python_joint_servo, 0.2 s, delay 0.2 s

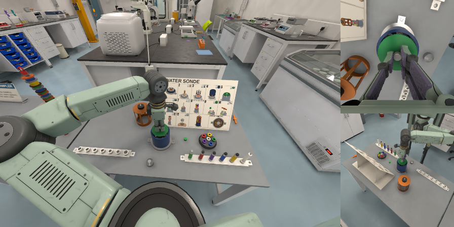R joints -57 104 78 127 72 92 27, 590 -55 135, 0 0 -100, -99 15 0, 14. Torso joints 610. Base. Camera 235 -20 582, 68 -17 -71, -24 -97 0
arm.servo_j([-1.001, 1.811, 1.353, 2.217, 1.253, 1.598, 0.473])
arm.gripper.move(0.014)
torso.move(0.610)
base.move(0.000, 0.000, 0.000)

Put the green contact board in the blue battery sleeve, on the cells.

arm.servo_j([-1.002, 1.805, 1.360, 2.223, 1.258, 1.592, 0.468])
arm.gripper.move(0.000)
